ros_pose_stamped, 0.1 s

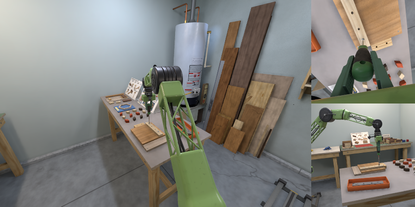R 1023 51 203, 0 0 -100, -26 97 0, 33. Base. Camera 31 177 670, 91 -17 -38, -19 -98 0
pose: {position: {x: 1.0230, y: 0.0514, z: 0.2026}, orientation: {x: -0.131, y: 0.991, z: 0.001, w: 0.002}}
gripper: {position: 0.0330}
base: {forward: 0.0000, left: 0.0000, turn_left: 0.000}

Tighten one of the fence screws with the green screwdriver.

pose: {position: {x: 1.0229, y: 0.0514, z: 0.2031}, orientation: {x: -0.136, y: 0.991, z: 0.001, w: 0.002}}
gripper: {position: 0.0235}
base: {forward: 0.0001, left: -0.0002, turn_left: 0.000}
